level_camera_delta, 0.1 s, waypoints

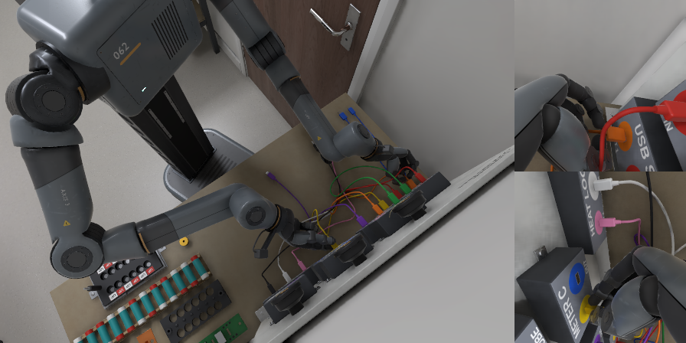R 112 760 78, 98 7 -19, -8 99 -6, 1, tips 14 38 123, 24 56 126, 6 55 125, -14 43 56. L 357 858 258, 42 55 -73, -73 -27 -62, 0, tips 17 -35 107, 25 -58 107, 6 -44 75, -13 -40 67. Base. Camera 911, -7 94 33, 100 8 0

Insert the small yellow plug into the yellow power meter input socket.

R499501503499501500499t510547469i498471485m500476484r500500500 L504500489500501500501t500500500i500499503m500500499r500500499 B500500500
